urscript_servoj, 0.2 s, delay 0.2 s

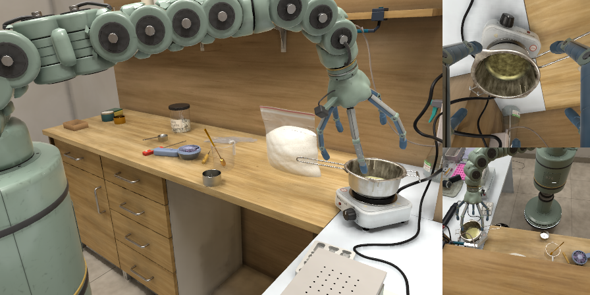R joints 26 27 9 0 10 25 -66, 667 -440 197, 44 -12 -89, 85 37 37, 160, tips 0 -86 192, 82 -27 192, 50 69 192, -50 69 192, -82 -27 192. Torso joints 133. Camera -132 -691 485, 71 62 -34, 64 -77 -5
servoj([0.4582, 0.4746, 0.1564, 0.0026, 0.1830, 0.4292, -1.1456])
rq_move(32)
set_thumb([0.000, -0.086, 0.192])
set_index([0.082, -0.027, 0.192])
set_middle([0.050, 0.069, 0.192])
set_ring([-0.050, 0.069, 0.192])
set_little([-0.082, -0.027, 0.192])
set_torso([0.133])

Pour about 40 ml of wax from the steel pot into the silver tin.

servoj([0.6109, 0.5280, 0.0712, -0.0832, 0.2181, 0.4873, -1.0878])
rq_move(31)
set_index([0.082, -0.026, 0.192])
set_middle([0.051, 0.070, 0.192])
set_ring([-0.051, 0.070, 0.192])
set_little([-0.082, -0.026, 0.192])
set_torso([0.130])
